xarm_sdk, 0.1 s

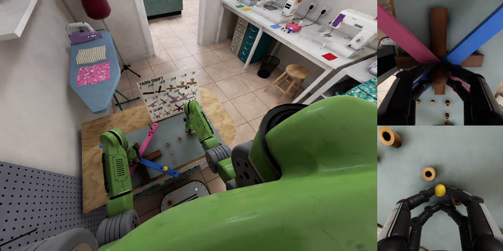R 479 -225 24, 0 0 -100, -70 71 0, 16, tips 18 -15 146, 18 16 146, -18 5 146, -18 -6 145. L 409 160 102, 1 0 -100, 100 1 1, 15, tips 19 16 146, 18 -16 145, -18 -17 146, -18 18 146. Base. Camera 92 -29 817, 47 -21 -86, -42 -91 0
right.set_servo_cartesian([478.6, -225.4, 23.9, -180.0, 0.0, -135.2])
right.set_gripper_position(106)
right.move_thumb(18.5, -15.5, 146.2)
right.move_index(18.4, 16.3, 146.4)
right.move_middle(-18.4, 4.9, 145.6)
right.move_ring(-18.4, -5.5, 145.2)
left.set_servo_cartesian([409.1, 160.3, 102.4, 179.6, 0.0, 90.7])
left.set_gripper_position(104)
left.move_thumb(18.7, 15.6, 145.7)
left.move_index(18.4, -15.8, 145.5)
left.move_middle(-18.4, -17.1, 145.5)
left.move_ring(-18.4, 17.7, 145.7)
base.move(0.0, 0.0, 0.0)

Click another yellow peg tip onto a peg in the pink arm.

right.set_servo_cartesian([479.1, -225.6, 25.3, -180.0, 0.0, -135.2])
right.set_gripper_position(5)
right.move_thumb(18.5, -3.9, 141.8)
right.move_index(18.4, -1.9, 139.2)
right.move_middle(-18.4, -10.4, 137.4)
right.move_ring(-18.4, 8.9, 138.0)
left.set_servo_cartesian([407.3, 160.3, 95.0, 180.1, 0.1, 90.7])
left.set_gripper_position(132)
left.move_thumb(18.7, 16.5, 146.3)
left.move_index(18.4, -18.1, 146.6)
left.move_middle(-18.4, -17.8, 146.0)
left.move_ring(-18.4, 18.2, 146.4)
base.move(0.0, -0.1, 0.0)
